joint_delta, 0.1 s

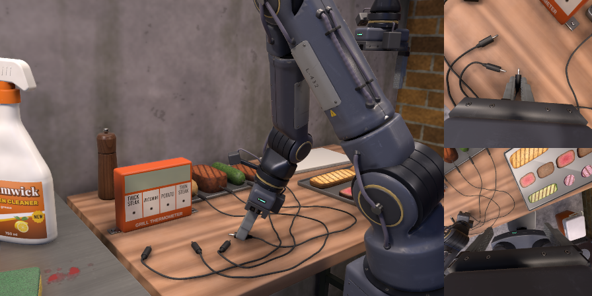R joints -48 25 -3 76 -13 93 45, 377 17 327, 0 0 -100, 0 -100 0, 110. L joints 23 20 11 136 -89 39 127, 341 342 17, 19 34 -92, 88 -48 0, 12. Torso joints 536. Camera -410 639 412, 92 -30 -25, -30 -95 2

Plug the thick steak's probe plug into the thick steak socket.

L503498500496502495482489
